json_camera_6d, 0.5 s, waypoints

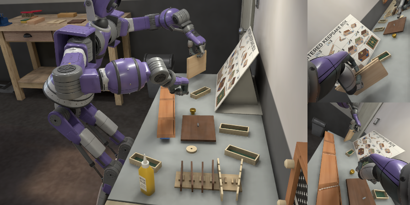R 101 -11 1170, 17 80 57, 64 -53 55, 0, tips 32 78 95, 29 110 122, 6 40 64, -10 37 59. L 224 -232 1515, 10 88 46, -72 -26 65, 2, tips 18 -34 107, 19 -56 108, 6 -45 63, -10 -43 56. Base. Camera 1507, -6 -89 -46
{"right": {"position": [0.101, -0.011, 1.170], "rotation": [-0.744, -0.271, 0.611, 0.645, -0.530, 0.551], "gripper": 0.000, "thumb": [0.032, 0.078, 0.095], "index": [0.029, 0.110, 0.122], "middle": [0.006, 0.040, 0.064], "ring": [-0.010, 0.037, 0.059]}, "left": {"position": [0.224, -0.232, 1.515], "rotation": [-0.689, 0.398, -0.606, -0.718, -0.255, 0.648], "gripper": 0.002, "thumb": [0.018, -0.034, 0.107], "index": [0.019, -0.056, 0.108], "middle": [0.006, -0.045, 0.063], "ring": [-0.010, -0.043, 0.056]}, "base": [0.000, 0.000, 0.000]}

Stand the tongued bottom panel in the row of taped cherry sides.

{"right": {"position": [0.100, -0.011, 1.169], "rotation": [-0.744, -0.270, 0.611, 0.644, -0.531, 0.550], "gripper": 0.000, "thumb": [0.033, 0.078, 0.095], "index": [0.029, 0.109, 0.121], "middle": [0.006, 0.039, 0.065], "ring": [-0.010, 0.037, 0.059]}, "left": {"position": [0.223, -0.232, 1.513], "rotation": [-0.688, 0.400, -0.605, -0.718, -0.255, 0.648], "gripper": 0.000, "thumb": [0.020, -0.049, 0.098], "index": [0.021, -0.042, 0.099], "middle": [0.006, -0.045, 0.063], "ring": [-0.010, -0.043, 0.055]}, "base": [-0.032, -0.038, -0.001]}
